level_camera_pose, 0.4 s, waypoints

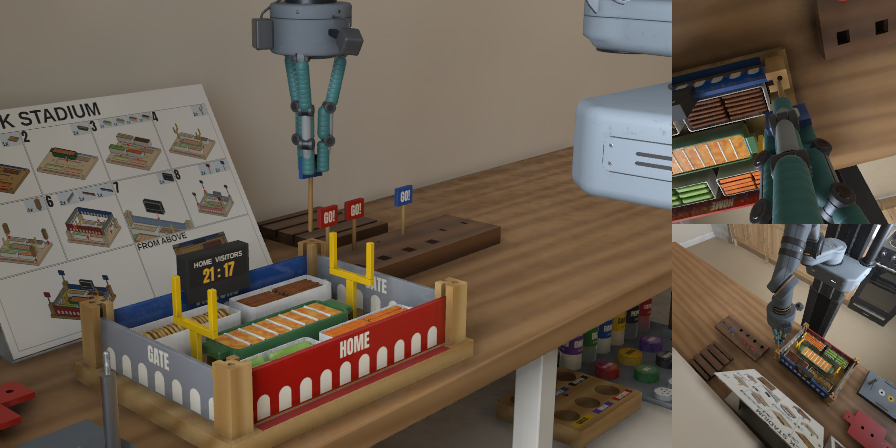R -32 261 1237, 0 100 0, 26 0 97, 13. Base. Camera 456, 0 27 96, 100 0 0
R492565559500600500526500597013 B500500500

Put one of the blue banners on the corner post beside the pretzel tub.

R492568559501600502527498596009
